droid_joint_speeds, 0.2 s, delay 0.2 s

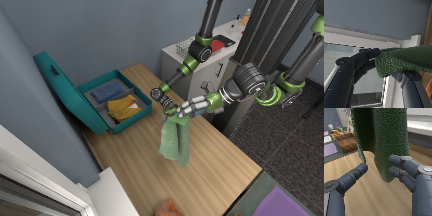R joints 4 -2 62 76 -96 -24, 440 -21 181, 53 82 -20, 84 -55 0, 35, tips 0 -26 145, 12 26 146, -12 26 146. L joints -12 -9 138 12 -94 -1, 526 82 496, 90 -36 -24, -27 -5 -96, 0, tips 0 5 145, 12 -4 146, -12 -8 147. Torso joints 844. Base. Camera 802 310 942, -41 -49 -77, -79 61 3

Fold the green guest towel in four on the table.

[-0.27, 0.07, -0.12, 0.13, 0.14, -0.05, 0.73, 0.000, -0.013, -0.002, 0.000, 0.000, 0.000, 0.000, 0.005, 0.005, 0.00, 0.00, 0.00, 0.00, 0.00, 0.00, 1.00, 0.000, 0.000, 0.000, 0.000, 0.000, 0.000, 0.000, 0.000, 0.000, 0.000, 0.000, 0.000, 0.00]
